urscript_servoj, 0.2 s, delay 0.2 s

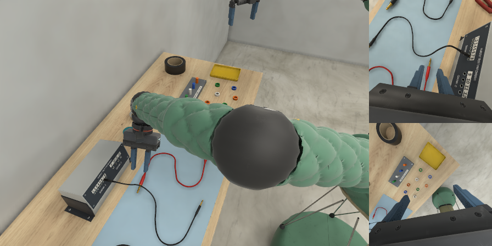R joints 117 11 -94 77 -65 97 -114, 794 128 339, 0 0 -100, 0 -100 0, 110. L joints -5 124 -20 109 101 -83 148, 503 764 87, -36 35 -87, 70 72 0, 32. Torso joints 534. Camera -4 910 795, 60 -38 -70, -52 -85 1
servoj([2.0423, 0.2007, -1.6410, 1.3356, -1.1318, 1.6972, -1.9939]) # right
rq_move(0) # right
servoj([-0.0933, 2.1712, -0.3438, 1.8942, 1.7573, -1.4419, 2.5807]) # left
rq_move(181) # left
set_torso([0.534])

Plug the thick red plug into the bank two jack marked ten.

servoj([2.0427, 0.2023, -1.6405, 1.3371, -1.1313, 1.6972, -1.9935]) # right
servoj([-0.1464, 2.1430, -0.3407, 1.8985, 1.7246, -1.4029, 2.6164]) # left
